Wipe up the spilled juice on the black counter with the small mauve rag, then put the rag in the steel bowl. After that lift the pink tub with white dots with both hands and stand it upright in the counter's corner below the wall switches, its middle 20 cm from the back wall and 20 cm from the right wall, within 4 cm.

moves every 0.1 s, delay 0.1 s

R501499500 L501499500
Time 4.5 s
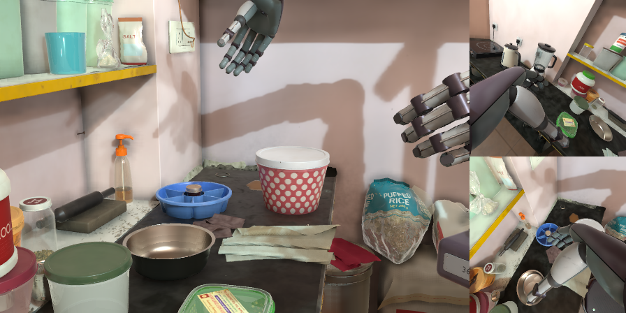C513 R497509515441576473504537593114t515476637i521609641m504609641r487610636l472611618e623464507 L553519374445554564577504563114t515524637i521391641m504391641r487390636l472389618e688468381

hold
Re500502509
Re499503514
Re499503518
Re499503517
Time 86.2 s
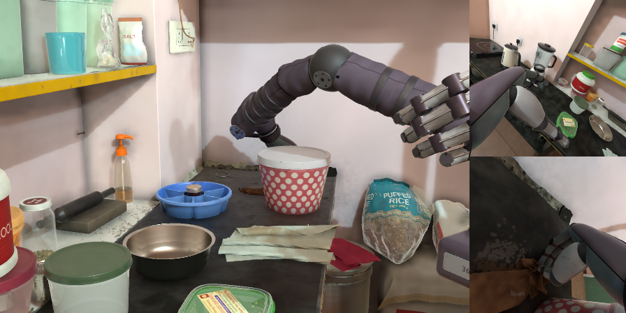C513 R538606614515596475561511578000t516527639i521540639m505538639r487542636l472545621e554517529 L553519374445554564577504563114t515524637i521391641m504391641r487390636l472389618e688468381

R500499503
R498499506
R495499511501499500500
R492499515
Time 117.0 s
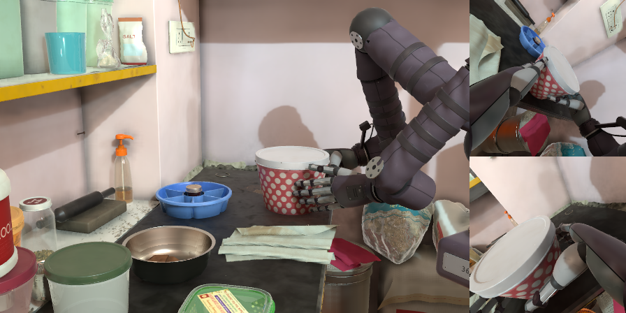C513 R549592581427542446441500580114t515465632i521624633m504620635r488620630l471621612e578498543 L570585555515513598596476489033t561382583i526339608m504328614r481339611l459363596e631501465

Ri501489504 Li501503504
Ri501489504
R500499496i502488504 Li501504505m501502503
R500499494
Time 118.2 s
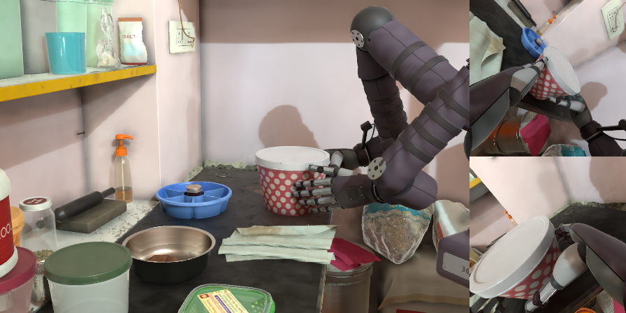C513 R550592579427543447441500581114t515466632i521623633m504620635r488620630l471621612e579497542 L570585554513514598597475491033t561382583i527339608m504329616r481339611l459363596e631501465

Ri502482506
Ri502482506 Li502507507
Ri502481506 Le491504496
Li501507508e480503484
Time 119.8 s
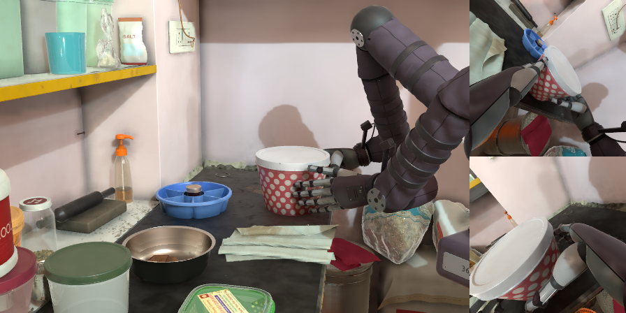C513 R550591580427543447442500581114t515466632i521619635m504620635r488620630l471621612e579496542 L569584554511514598597475492032t561382583i527340609m504330617r481339611l459363596e606509436

R498481498 L504478509m501502502
R495477502 L501475514
R491477508 L498475520m502501502
R485482517e500498497 L492479529i502508509
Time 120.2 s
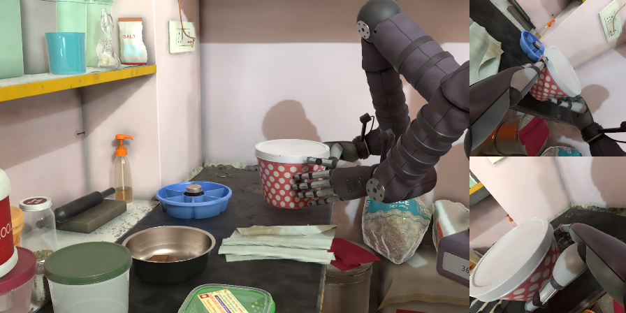C513 R549585582427543447442500581114t515466632i521619635m504620635r488620630l471621612e583491539 L568578556512514598597475492031t561382583i526341610m503330617r481339611l459363596e608506436

R480487525e492508502 L488485537
R476493532 L483491544m502500500
R473496537 L480494549
R471498540 L479496552i502509509
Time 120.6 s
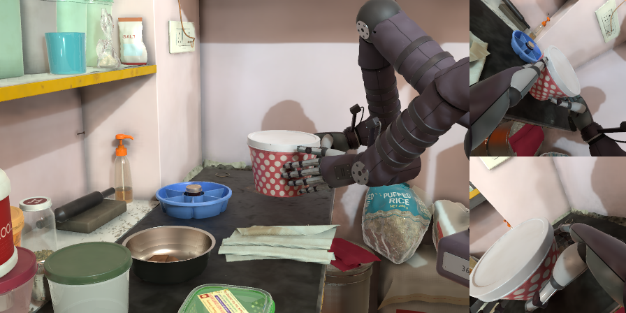C513 R543582592427543447442501581114t515466632i521619635m504620635r488620630l471621612e580494541 L561575566512514598597475492033t561382583i526339609m504328615r481339611l459363596e607510441

R470499541 L480498553i503509509
R470500541i502480505 L480498553e482568519
R471500539 L482499552i502511511
R474501534 L485500546i502512512
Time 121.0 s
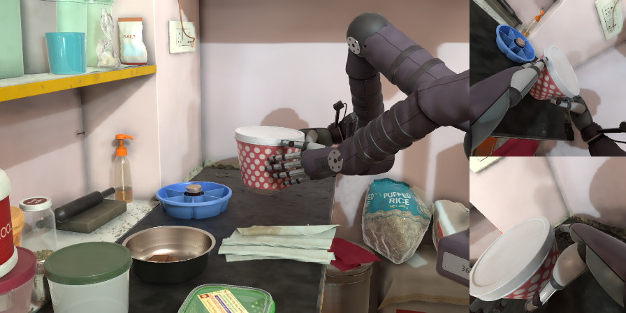C513 R534582607427543447442501581114t515466632i521620634m504620635r488620630l471621612e577502546 L553574582513514598597476491034t561382583i527338607m505327613r481339611l459363596e605524450

R476502528i502479505 L487501540i502512513m501503503
R479505523 L491505532i502512513
R481510517i504472507 L490526519m500506507
R483514512i505469508 L492554506i499513514m498511513
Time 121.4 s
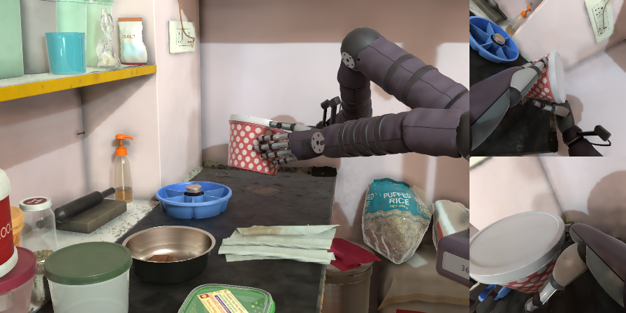C513 R529583618426543447442501582114t515466632i518625632m504620635r488620630l471621612e575510551 L546567596512512599598481490035t561382583i530340609m507324609r481339611l459363596e605546458

R487518507i506470508 L501554503m497511513
R492519502i506471507 L509536504i497513513m497509509e513554509
R495518497i506472507 L514525503m499508508
R496515494i505473506 L516519502i499512512m499507507
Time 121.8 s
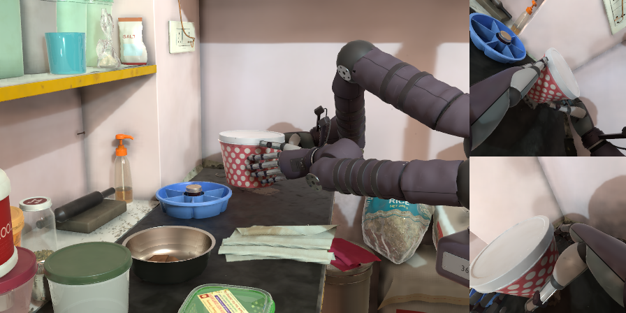C513 R526589622426543448442501582114t515466632i520620634m504620635r488620630l471621612e574516554 L542581596511514598597478493031t561382583i527341610m503331617r481339611l459363596e609564462

R496510492 L516513502i500512511m501508508
R497506492 L516507501500507498500
R497503492 L517503502
Li501511511m502506507
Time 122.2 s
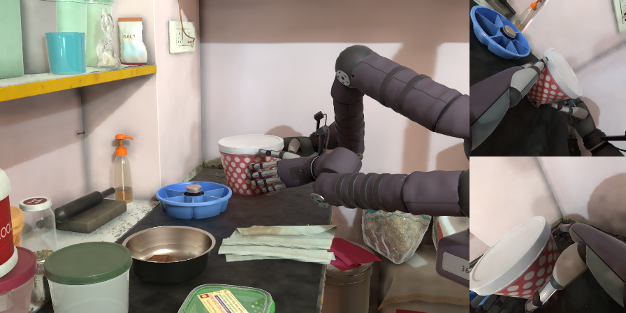C513 R526592622426543448443501582114t515466632i522619635m504620635r488620630l471621612e574518554 L542585596510513599597477493029t561382583i526342611m502333619r481339611l459363596e609567462

Li502511511m503505506
Lm503505505
Li502510510m503503503
Lm503502503
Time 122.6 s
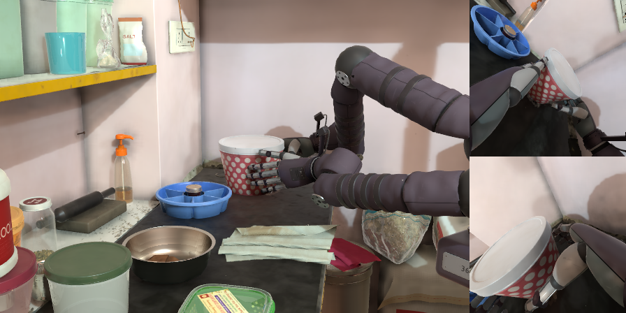C513 R526592622426543448443501582114t515466632i522619635m504620635r488620630l471621612e574518554 L542585596510514599597477493030t561382583i526342611m503332619r481339611l459363596e610567462

R497500492t501493495i503486500m500510492r500509493l499506495 Lm503503503
R497500493t501487490i503491497m500511490r500511491l498511490 Li502510510m503502503e499507496
R497500494t500489491i503494496m500511491r500511491 L516498503
R499500497i503495498l499507493 Lm502502502
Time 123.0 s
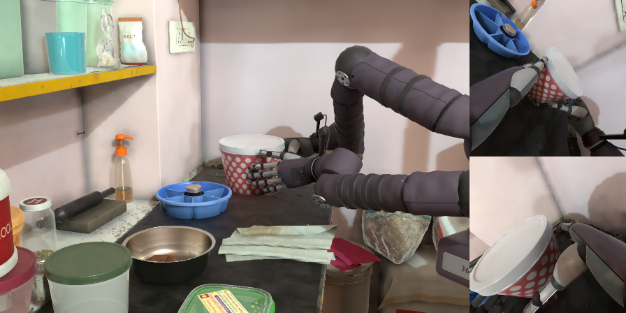C513 R526592621426543447442501582114t515454623i522624628m504630626r487631622l470628606e574518554 L543585597511513598597476492030t561382583i527342611m505331618r481339611l459363596e609566462

R500500500t500498498i502495500 L511498502i501509509e503508501
R501499502t500499499i502495501l500504496 L510498503i501508508e503507502
R502499503i501495502 Li501506507m501499499
R502499504i501495503 L507497502i501505505m499497497
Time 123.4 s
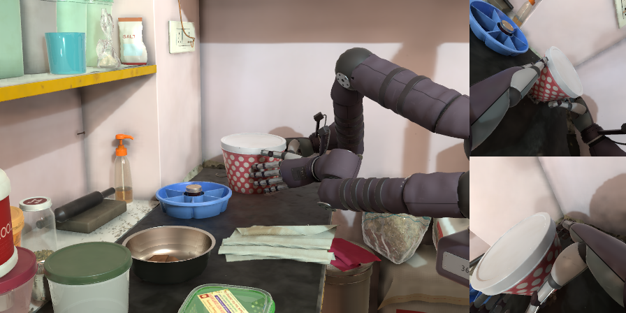C513 R526592622427542446441501581114t515453621i523628624m504632625r487633620l469631603e574519555 L544585598514514598597476490028t561382583i528344614m506333620r481339611l459363596e610567462

R504499505i501495503 L506497502i500505505
R507498506i501496503 Li500506506m498498498
R510498506i500496503 Li500504504m499499499
R513496506i500497503 L505497497
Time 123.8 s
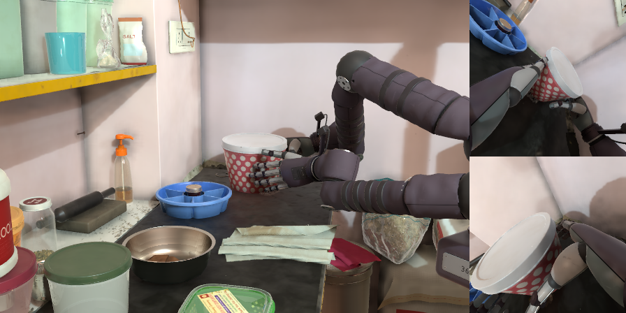C513 R528592625427542446440501580114t515452621i523628626m504632624r487633620l469632601e575521557 L545585598515513598596476489028t561382583i527347617m504329617r481339611l459363596e611568463

R516495505i500498502 L505497493i500501501
R521491503i500499501 L505496486i500500499
R526485500i500501500 L506493477i500499498
R530475495i499503498 L507488467i500494493
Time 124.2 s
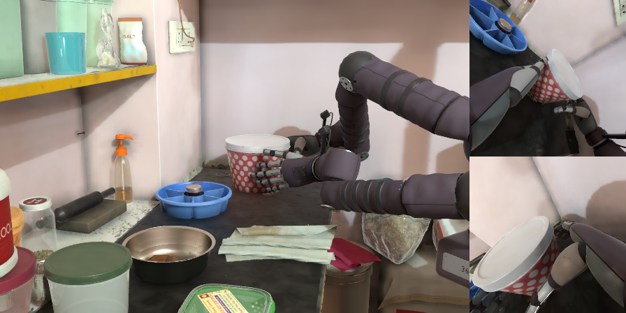C513 R533590626428542445440500580114t515452621i522627627m504632624r487633620l469632601e577520558 L546584596516513598596476487028t561382583i527348617m504329617r481339611l459363596e606566458

R532465489i499505498 L507482456i500493493e468456445
R533456482i499504498e506478495 L507475447e471443442
R533450478e512458483 L506470440e478434441
R532448475e515455480 L506466436e486431442
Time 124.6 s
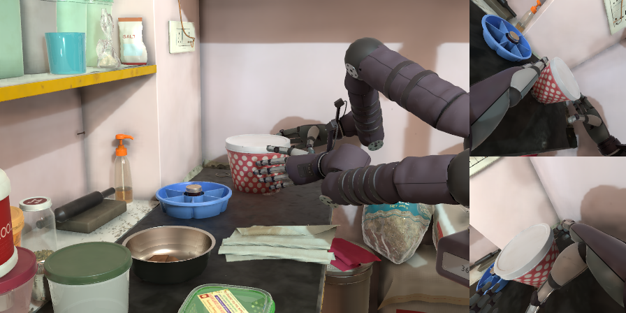C513 R543579622428542445440500580114t515452621i521632625m504632624r487633620l469632601e579511555 L548578581516513598596476487031t561382583i527341610m504329617r481339611l459363596e596549440

R530450477 L506464436e493436443
R524460480 L507464438e499444444
R517472486 L506467444e501459449
R510483492 L506473456
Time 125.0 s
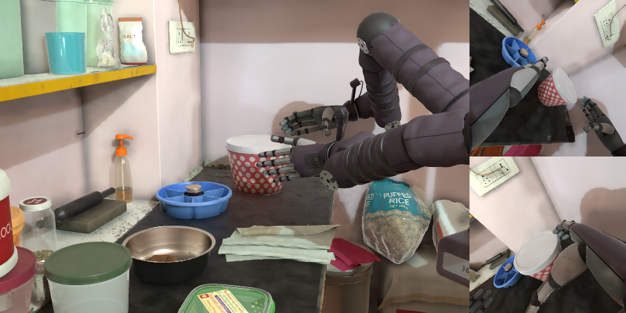C513 R551565615428543446440500580114t515452621i521633625m504632624r487633620l469632601e585498549 L549567562516513598596476488031t561382583i527341610m504329617r481339611l459363596e595529423

L505481469
L504488483
hold
hold
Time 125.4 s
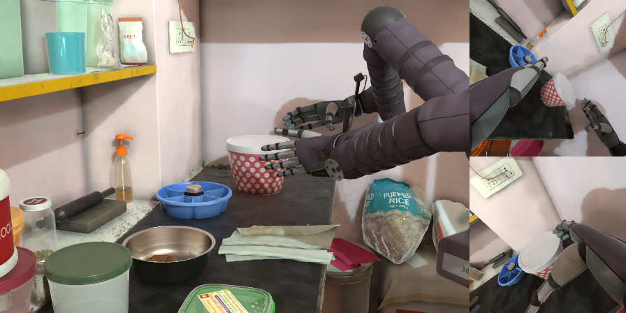C513 R552563614428542445440500580114t515452621i521633625m504632624r487633620l469632601e586496548 L550562554516513598596476487031t561382583i527341610m504329617r481339611l459363596e595525415

hold
hold
hold
hold
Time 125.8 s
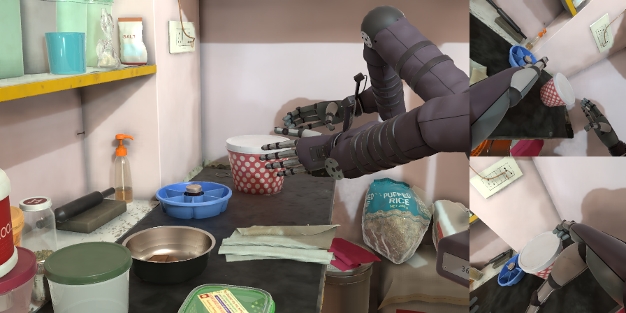C513 R552563614428542445440500580114t515452621i521633625m504632624r487633620l469632601e586496548 L550562554517513598596476487031t561382583i527341610m504329617r481339611l459363596e595525415

hold
L501498500
hold
hold
